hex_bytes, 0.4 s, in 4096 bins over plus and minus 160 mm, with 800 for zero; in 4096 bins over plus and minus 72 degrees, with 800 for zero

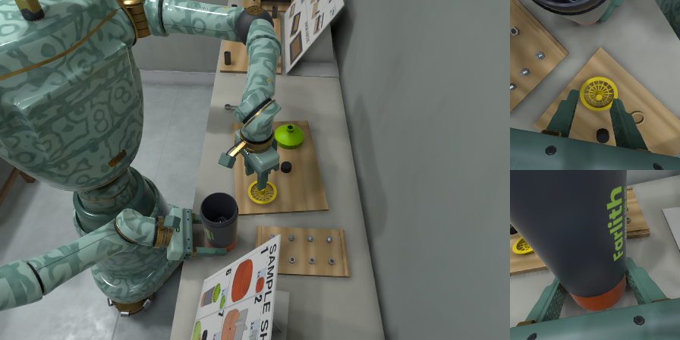R -68 761 391, 92 37 13, 14 1 -99, 69. L 16 663 496, 1 100 -1, -53 1 84, 41. Base. Camera 781, 2 79 62, 100 -2 0

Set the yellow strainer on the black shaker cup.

80080080080080080075E687888A0E8008017389F7800800800
